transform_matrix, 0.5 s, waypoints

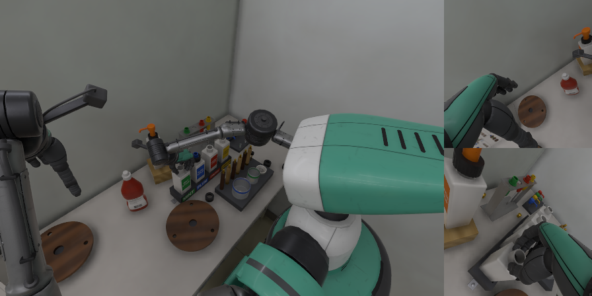R 543 41 175, -1 -2 -100, 30 -95 2, 21, tips 15 29 124, 21 65 125, 4 66 126, -13 59 122, -28 61 110. L 482 352 472, 0 -1 -100, -100 0 0, 96, tips 15 12 123, 21 -106 124, 4 -106 125, -13 -107 122, -28 -104 102. Base. Camera 97 348 800, 45 -57 -69, -74 -67 7
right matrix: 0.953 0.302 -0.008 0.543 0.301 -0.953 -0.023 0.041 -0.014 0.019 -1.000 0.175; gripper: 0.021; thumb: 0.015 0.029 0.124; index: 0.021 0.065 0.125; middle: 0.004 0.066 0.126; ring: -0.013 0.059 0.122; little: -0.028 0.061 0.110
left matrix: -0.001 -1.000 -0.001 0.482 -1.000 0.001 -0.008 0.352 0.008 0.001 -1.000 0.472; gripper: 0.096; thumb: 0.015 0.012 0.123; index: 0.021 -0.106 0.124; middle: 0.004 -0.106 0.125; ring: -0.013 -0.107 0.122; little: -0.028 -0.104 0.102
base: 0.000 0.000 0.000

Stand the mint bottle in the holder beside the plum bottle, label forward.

right matrix: 0.953 0.301 -0.007 0.542 0.301 -0.953 -0.022 0.040 -0.014 0.019 -1.000 0.173; gripper: 0.006; thumb: 0.015 0.046 0.119; index: 0.021 0.056 0.123; middle: 0.005 0.056 0.122; little: -0.027 0.061 0.110
left matrix: -0.001 -1.000 -0.001 0.481 -1.000 0.001 -0.008 0.352 0.008 0.001 -1.000 0.472
